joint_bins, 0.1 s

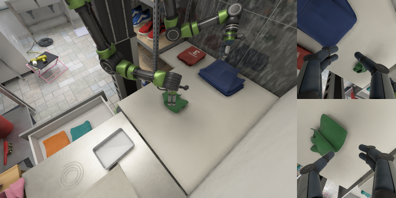R joints -23 9 93 40 -108 77, 454 13 1019, 9 5 -99, 70 -71 3, 61, tips 0 -39 146, 12 38 147, -12 39 147. L joints 42 8 111 52 -108 108, 459 424 1133, 14 -7 -99, 63 -77 15, 40, tips 0 29 145, 12 -28 147, -12 -28 146. Torso joints 838. Base. Camera 757 -376 1710, -46 33 -82, 61 80 -2

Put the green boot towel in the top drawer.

125 129 127 125 127 126 121 128 128 128 128 128 128 128 128 128 128 128 128 128 128 128 80 128 128 128 128 128 128 128 128 128 128 128 128 128
